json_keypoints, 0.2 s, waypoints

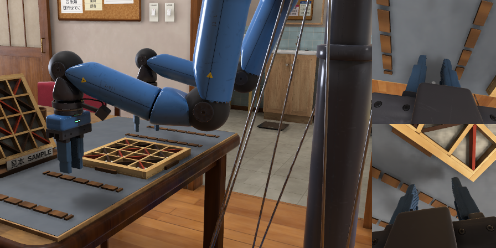R 511 -136 786, 1 1 -100, 71 71 1, 57. L 417 318 802, 0 0 -100, 1 -100 0, 26. Base. Camera -249 1004 1120, 46 -86 -23, -88 -47 1
{"right": {"points": [510.2, -137.4, 906.0, 483.9, -163.4, 785.6, 537.9, -109.2, 786.4]}, "left": {"points": [416.7, 317.8, 921.8, 417.1, 294.8, 801.8, 416.8, 340.8, 801.8]}, "base": [0.0, 0.0, 0.000]}

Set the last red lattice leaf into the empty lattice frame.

{"right": {"points": [499.2, -182.6, 911.7, 472.6, -209.2, 791.5, 526.6, -155.0, 791.9]}, "left": {"points": [416.6, 317.9, 921.8, 417.0, 294.9, 801.8, 416.7, 341.0, 801.8]}, "base": [0.1, -0.1, 0.000]}
